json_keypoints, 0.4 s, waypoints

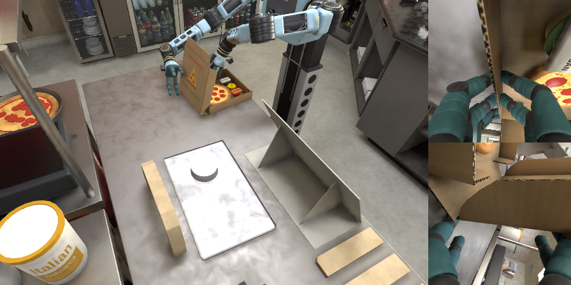R 616 -63 72, 19 96 -21, -18 25 95, 112, tips 19 -60 131, 19 68 128, -19 60 131, -19 -60 131. L 424 -96 35, 50 -9 -86, 0 99 -11, 0, tips 18 6 129, 19 -6 130, -19 -7 130, -19 5 130. Base. Camera 945 963 811, -31 -60 -73, -89 46 0
{"right": {"points": [593.3, -177.8, 98.1, 628.5, -79.4, 9.8, 604.5, -46.5, 135.0], "thumb": [18.7, -60.4, 131.2], "index": [18.6, 67.8, 128.3], "middle": [-18.6, 60.1, 131.1], "ring": [-18.6, -60.1, 131.4]}, "left": {"points": [364.6, -85.5, 139.1, 424.2, -86.5, 34.4, 424.2, -106.4, 36.5], "thumb": [18.4, 5.7, 129.4], "index": [18.6, -6.2, 130.4], "middle": [-18.6, -7.2, 129.5], "ring": [-18.6, 4.8, 129.5]}, "base": [0.0, 0.0, 0.000]}

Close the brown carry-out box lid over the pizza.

{"right": {"points": [566.8, -180.2, 105.6, 606.8, -77.2, 27.6, 568.4, -50.3, 143.0], "thumb": [18.7, -60.6, 131.1], "index": [18.6, 59.5, 131.2], "middle": [-18.6, 60.7, 131.3], "ring": [-18.6, -60.5, 131.2]}, "left": {"points": [366.6, -84.7, 137.5, 426.3, -85.8, 32.9, 426.3, -105.7, 35.0], "thumb": [18.4, -19.3, 113.4], "index": [18.6, 35.8, 89.4], "middle": [-18.6, 32.0, 94.7], "ring": [-18.6, -33.2, 94.8]}}
